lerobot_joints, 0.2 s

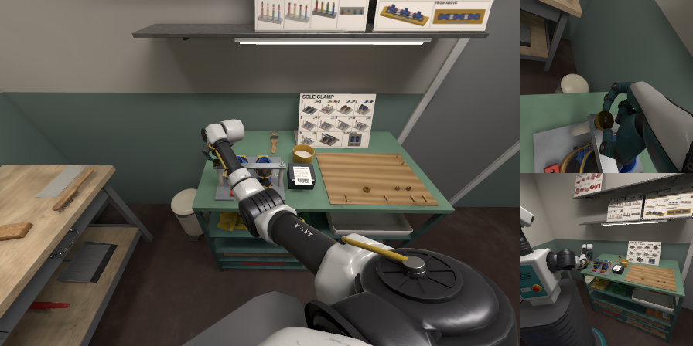R joints 51 0 55 11 -70 -20, 687 -194 157, 1 -1 -100, 94 33 1, 12, tips 10 29 107, 26 67 109, 6 45 70, -10 42 62, -22 41 56. Torso joints 455. Base. Head -30 45. Camera 63 -44 710, 61 -35 -71, -50 -87 0
{"j1.pos": 51.1, "j2.pos": -0.4, "j3.pos": 54.6, "j4.pos": 11.0, "j5.pos": -70.0, "j6.pos": -19.7, "grip.pos": 12, "thumb_x.pos": 10.0, "thumb_y.pos": 28.8, "thumb_z.pos": 107.5, "index_x.pos": 25.8, "index_y.pos": 66.9, "index_z.pos": 109.1, "middle_x.pos": 6.4, "middle_y.pos": 44.5, "middle_z.pos": 69.6, "ring_x.pos": -9.7, "ring_y.pos": 42.1, "ring_z.pos": 61.9, "little_x.pos": -21.5, "little_y.pos": 40.9, "little_z.pos": 55.7, "t1.pos": 454.6, "forward.pos": 0.0, "left.pos": 0.0, "turn_left.pos": 0.0, "pan.pos": -30.0, "tilt.pos": 44.9}

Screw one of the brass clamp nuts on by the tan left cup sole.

{"j1.pos": 51.1, "j2.pos": -0.5, "j3.pos": 54.3, "j4.pos": 11.0, "j5.pos": -69.7, "j6.pos": -19.7, "grip.pos": 0, "thumb_x.pos": 18.0, "thumb_y.pos": 33.8, "thumb_z.pos": 103.5, "index_x.pos": 19.8, "index_y.pos": 58.9, "index_z.pos": 105.1, "middle_x.pos": 6.5, "middle_y.pos": 44.5, "middle_z.pos": 68.9, "ring_x.pos": -9.8, "ring_y.pos": 42.1, "ring_z.pos": 62.0, "little_x.pos": -21.3, "little_y.pos": 40.9, "little_z.pos": 55.7, "t1.pos": 454.6, "forward.pos": 0.1, "left.pos": 0.1, "turn_left.pos": 0.0, "pan.pos": -29.9, "tilt.pos": 44.9}
